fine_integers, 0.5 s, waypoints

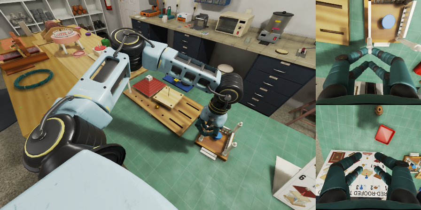R 379 -369 320, 0 0 -100, -17 99 0, 26, tips 19 -22 131, 19 21 131, -19 22 131, -19 -21 131. L 435 91 152, 0 1 -100, 13 -99 -1, 4, tips 18 13 129, 19 -8 130, -19 -4 131, -19 6 130. Base. Camera 111 53 591, 49 46 -74, 68 -73 0
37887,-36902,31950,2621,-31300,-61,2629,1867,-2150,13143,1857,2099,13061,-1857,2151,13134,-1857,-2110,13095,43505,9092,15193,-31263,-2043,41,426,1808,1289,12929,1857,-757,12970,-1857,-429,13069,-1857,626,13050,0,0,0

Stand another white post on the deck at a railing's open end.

37888,-36892,31960,2622,-31299,-50,2604,1867,-2146,13146,1857,2069,13053,-1857,2143,13139,-1857,-2141,13087,43555,9237,13953,-31244,-2037,176,0,1908,399,12616,1857,822,12117,-1857,1451,12026,-1857,-1158,12042,7,1,1
